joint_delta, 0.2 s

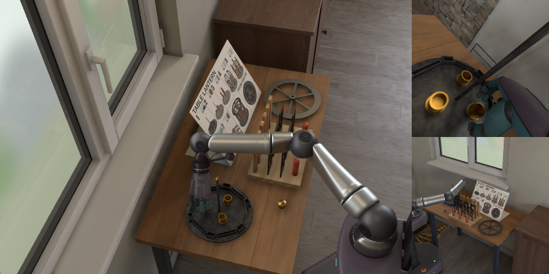R joints 40 83 87 54 -46 90 -88, 630 -36 46, 0 0 -100, -21 98 0, 50, tips 15 15 124, 23 80 126, 7 80 125, -10 40 66, -22 39 59. Torso joints 487. Base. Camera 280 919 1631, 21 -61 -77, -96 -27 -5

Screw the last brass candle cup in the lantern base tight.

R501500500501500499502490t500505500i500495499m500495500r500500500l500500500 B500500500
